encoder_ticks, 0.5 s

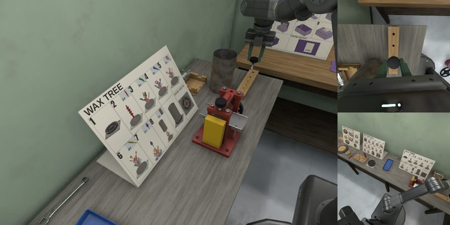R joints 47 59 46 0 76 -143, 474 -543 139, -1 0 -100, -99 -10 1, 33. Torso joints 454. Camera 327 355 626, 42 -59 -69, -84 -54 -5
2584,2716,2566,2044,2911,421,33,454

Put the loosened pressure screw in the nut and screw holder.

2625,2847,2384,2045,2959,497,24,454
